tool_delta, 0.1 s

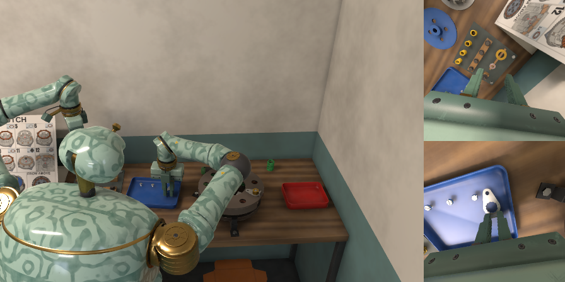R -142 967 1127, -1 100 -2, 100 1 -10, 13. L -460 791 1183, 0 100 1, -45 0 89, 44. Base. Camera 991, 1 55 84, 100 -2 0

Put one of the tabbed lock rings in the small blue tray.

R500500503500500500487 L500500500500500500500 B500500500
